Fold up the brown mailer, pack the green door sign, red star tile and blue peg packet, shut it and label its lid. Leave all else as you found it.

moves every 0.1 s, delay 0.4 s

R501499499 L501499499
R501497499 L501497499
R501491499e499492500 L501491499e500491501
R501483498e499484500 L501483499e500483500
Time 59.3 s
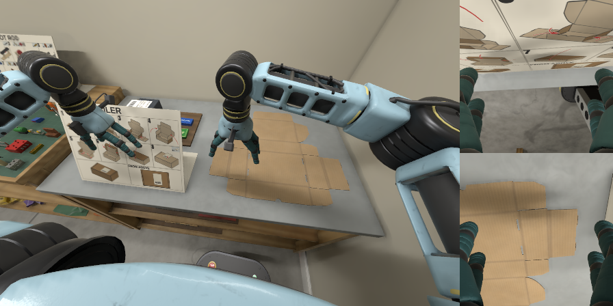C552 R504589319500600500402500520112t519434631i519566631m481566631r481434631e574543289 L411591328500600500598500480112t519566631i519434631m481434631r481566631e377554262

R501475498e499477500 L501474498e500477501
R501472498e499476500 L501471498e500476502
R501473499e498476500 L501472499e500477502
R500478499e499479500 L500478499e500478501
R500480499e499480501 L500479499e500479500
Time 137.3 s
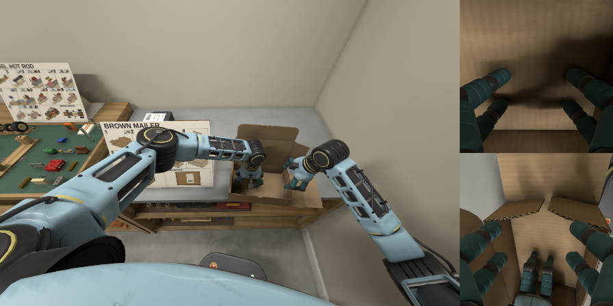C552 R563635323490597523486522403068t519458631i519542631m481542631r481458631e601603244 L522659332500600500401500511055t519537631i519467631m481460631r481538631e456575311

R508534455512500495500e517471435 Li500487501m500497500r500502500
R498542456515499497500e509471437
R493546458516499498500 Li500485500
R492549462517500499500 Lt500500501i500484500
R493552472518500500500 Lm500498500
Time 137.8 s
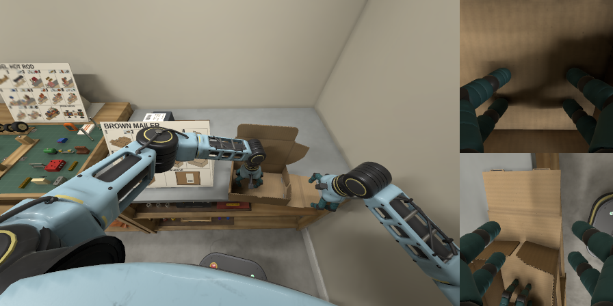C552 R582635305503596529488529405070t519457631i519543631m481543631r481457631e614593222 L522659332500600500401500511054t519537631i519467631m481461631r481538631e455575311

R494556486520500500500e463522458 Li500486500
R495559499521500501500e449537465 Lm500498501r500502500
R495560508521501501500 Lm500498501
R495550512517501501500 Li500496500m500499501
R496530515510500501500 Li500504501r500499500
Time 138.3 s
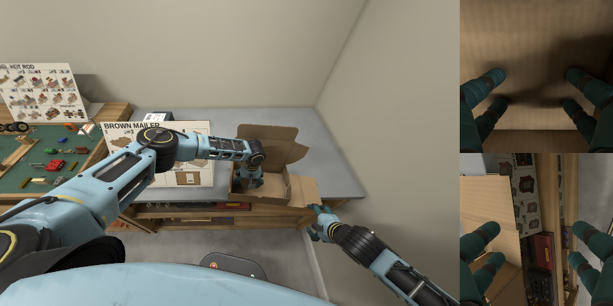C552 R580655288506585552490553416070t519457631i519543631m481543631r481457631e613585197 L522659332500600500401499511061t519538631i519460631m481461631r481538631e455575311

R498512518 Li500509500
R501503521 Lt500499500i500510500
R502497518500500501500 Li500511500
R502489511500500504500 Li500510500
R499482505500500508500 Li500510500
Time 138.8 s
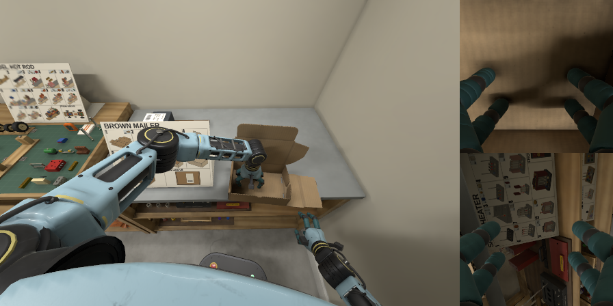C552 R579677291505567574489574434070t519457631i519543631m481543631r481457631e592600188 L522659332499600501401499510071t519538631i519452631m481461631r481539631e456575311

R498478503500500512500 Li500510500r500499500
R495478503499500515500 Li500510500
R493478504498499517500r500495500 Lt500497500
R491478505497499518500r500493500 Li500509500r500498500
R490479506495498518500r500491500 Li500509500
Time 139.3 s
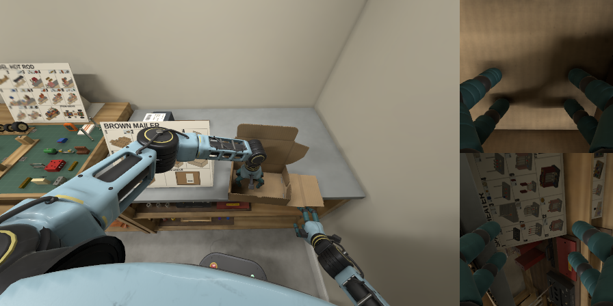C552 R579674297502566575486574434070t519457631i519543631m481543631r481459631e596600192 L522659332500600501401500510065t518539631i519458631m481462631r481539631e455575311

R488479507493497518500r500490499 Lt500496500
R488480509491495517500r500489499 Li500510500
R489482511491495515500r500490499
R492483514492495512500e523474534 Lr500497500
R494484515493496511500e516479530
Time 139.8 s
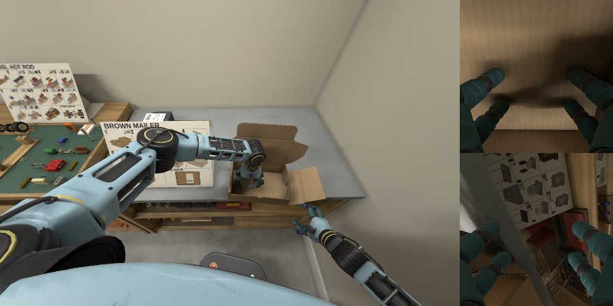C552 R575665297485567573469566432070t519457631i519543631m481543631r481463631e609590197 L522659333500600501400500510063t519539631i519461631m481462631r481539631e455575311

R494484516495496511500 Lt500495501m500497502
R492484514497497512500r500499500
R488485510499498513500r500500501 Li500510501
R486486507500499514500r500501500 Lr500499500
R486487509501499513500r500502500 Li500504500m500498501r500501500
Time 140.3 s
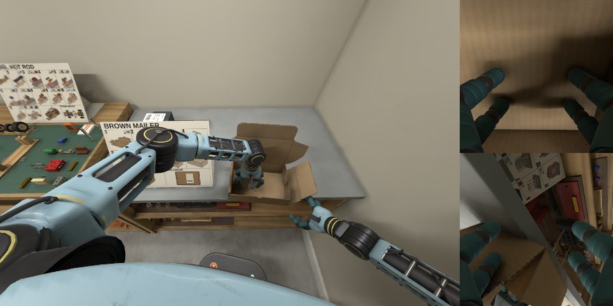C552 R570657302465569563461550423070t519457631i519543631m481543631r481453631e620579211 L522659332500600501400500510062t519539631i519461631m481462631r481539631e455575311

R489490513500499510500r500502500 Lt500495500i500503500
R493494516499499507500r500502500 Li500502500
R492494515498497505500r500502500e493519500 Li500501500
R491493512497495506500e489526492 Lt500494500i500500501m500498500
R490492507496494506500r500502500e488527490 Li500499500m500498500
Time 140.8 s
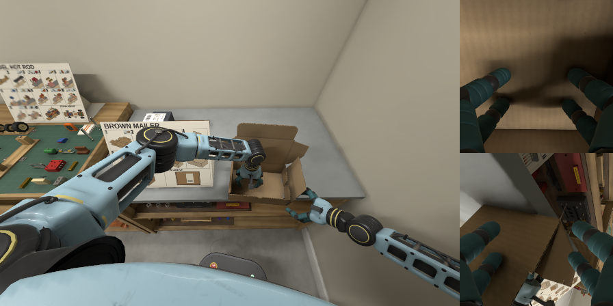C552 R566651306450562561454540421070t519457631i519543631m481543631r481454631e624573218 L522659332500600501400500510056t519539631i519467631m481462632r481537631e455575311

R491492505494494504500e491519497 Li500498500
R489493504493493499500r500502501 Lr500501500
R487497504493493492500 Li500497501
R487501503493494487500m500499500r500504501 Li500496501
R490504504493495483500 Li500495501
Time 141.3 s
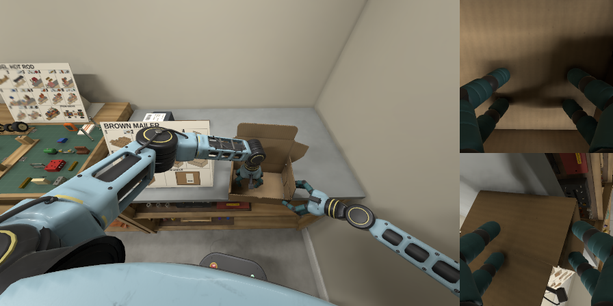C552 R562647311441558556454533417070t519457631i519543631m481544631r481456631e620581218 L522659332500600500401500510056t519538631i519466631m481461631r481537631e455575311

R494505503495497484500r500506501
R496504503r500507501 Li500494502m500499501
R498503502498499495500r500507501 Lt500495501m500500501r500502501
Rr500507501 Li500493502
Rr500508501 Li500492501
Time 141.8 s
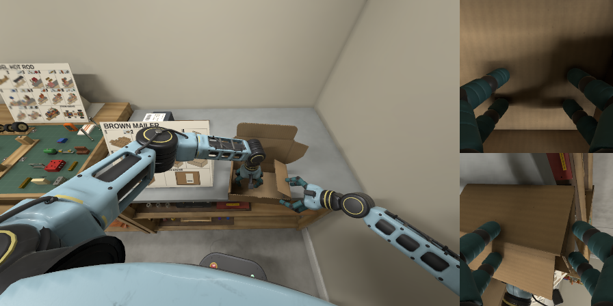C552 R558646312444570545465529411070t519457631i519543631m481543631r481453631e619584222 L522659333500600500401500510056t519538631i519466631m481461631r481537631e455575311

Lm500501500
Lt500496500i500491501r500502500
Rr500509500
Li500490501m500502500
R498504501498499496500m500498501 Li500489500
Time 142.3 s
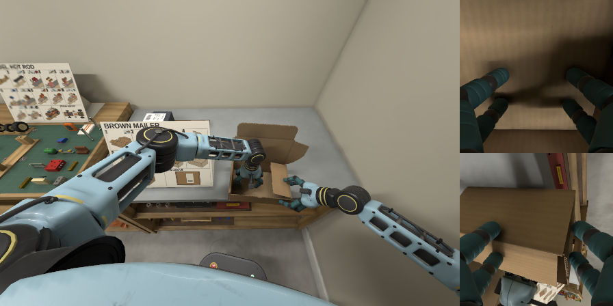C552 R558646313450575543468530410070t519457631i519543631m481544631r481455631e619585224 L522659333500600500401500510056t519537631i519465631m481461631r481538631e455575311

R498504501496498491500r500509500 Lt500497500
R498505502494497487500r500510500 Li500488500m500503500
R499505502492497485500
R499504502491497485500m500498500 Li500487501r500503500
R499504502491497485500 Lm500504501
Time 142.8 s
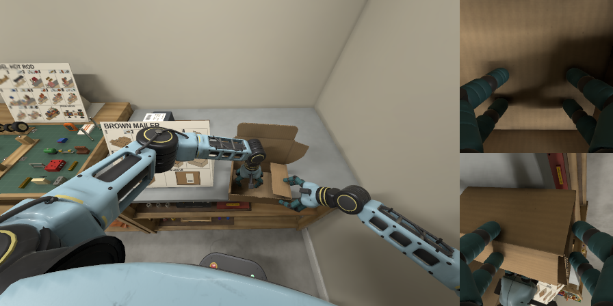C552 R558646313450576542469530410070t519457631i519543631m481544631r481455631e619585224 L522659332500600500401500510056t519537631i519465631m481460631r481537631e455575311

R499504502490497485500
R500503502490497485500t499501500 Li500488501
R500503502489498486500 Lt500498500
R500504502488498487500r500505501 Lm500505500
R500505502487498487500r500504501 Li500488500
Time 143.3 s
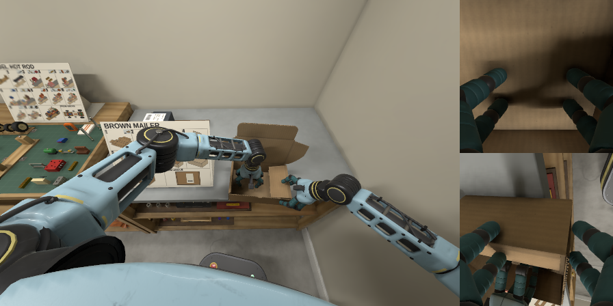C552 R558647313466588532478526406070t519456631i519543631m481543632r481459631e617588231 L522659332500600500401500510058t519537631i519463631m481461631r481538631e455575311

R500505502486498487500r500503501 Lr500501500
R500506502487498488500m500500499 Lm500506500
R500508502488499489500r500501500 Lt499499501
R501511502491499491500
R501512501493499493500m500501500r500500501 Lm500506500
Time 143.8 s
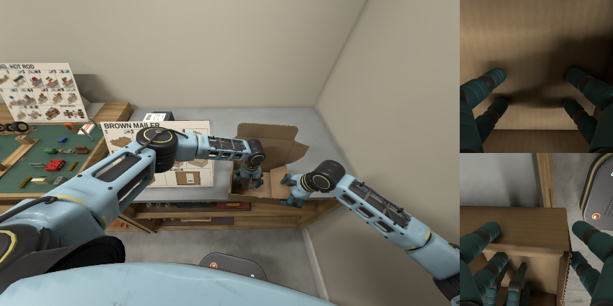C552 R559647313484597517486515402070t518457631i519543631m481543631r481460631e612592242 L522659332500600500401500510059t519537631i519462631m481461631r481539631e455575311

R501511501r500499500 Li500493500m500506500
R500507501497500497500r500498500 Li500495500r500499500
Rr500497500 Li500496500
Li500497500
Rr500496500 Li500498500
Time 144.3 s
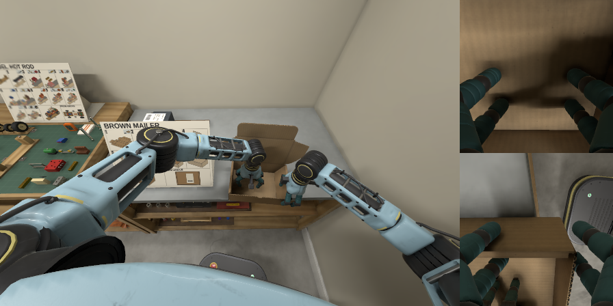C552 R559650313498600502489502401070t518457631i519543631m481542631r481461631e606594251 L522659332500600500401500510065t518538631i519457631m481462631r481540631e455575311

Rt500500501 L498511499t500498500i500499500r500499500
Rr500496500 L498495499i500500501
Rr500495500 L497471499i500501501e490483507
L497448499i500503501m500505501r500499500e486469511
Rr500496500 L495434498t500501500i500504500m500498500
Rr500496500 L480444496i500504499m500496500
